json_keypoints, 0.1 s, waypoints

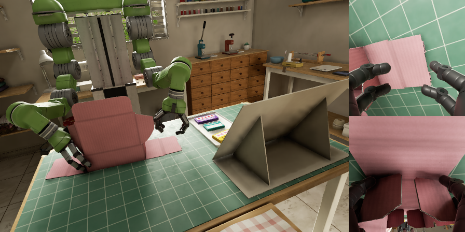R 501 -113 27, -2 57 -82, -100 -3 0, 101, tips 19 -57 146, 18 59 146, -18 83 140, -18 -79 141. L 503 216 60, -2 -25 -97, 31 92 -24, 58, tips 19 43 145, 18 -31 132, -18 -33 134, -18 31 132. Base. Camera 1206 88 453, -89 19 -41, 25 96 -9
{"right": {"points": [502.6, -181.9, 125.7, 561.0, -111.5, 27.3, 440.4, -114.9, 27.3], "thumb": [18.6, -57.5, 146.0], "index": [18.4, 59.2, 146.3], "middle": [-18.4, 82.6, 140.5], "ring": [-18.4, -78.7, 140.7]}, "left": {"points": [505.1, 246.3, 176.0, 515.5, 251.9, 50.3, 491.0, 180.0, 69.5], "thumb": [18.6, 43.2, 145.1], "index": [18.4, -31.1, 132.2], "middle": [-18.4, -32.8, 133.7], "ring": [-18.4, 30.9, 132.2]}, "base": [0.0, 0.0, 0.000]}

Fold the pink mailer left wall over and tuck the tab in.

{"right": {"points": [500.5, -179.6, 115.6, 560.1, -109.2, 17.0, 436.6, -113.2, 16.9], "thumb": [18.5, -57.3, 146.3], "index": [18.4, 61.5, 146.6], "middle": [-18.4, 79.1, 142.3], "ring": [-18.4, -78.2, 140.8]}, "left": {"points": [506.6, 248.6, 173.7, 514.7, 251.2, 48.7, 494.7, 184.4, 66.8], "thumb": [18.6, 37.3, 137.5], "index": [18.4, -30.9, 130.9], "middle": [-18.4, -27.8, 130.4], "ring": [-18.4, 30.7, 130.9]}, "base": [0.0, 0.1, 0.001]}
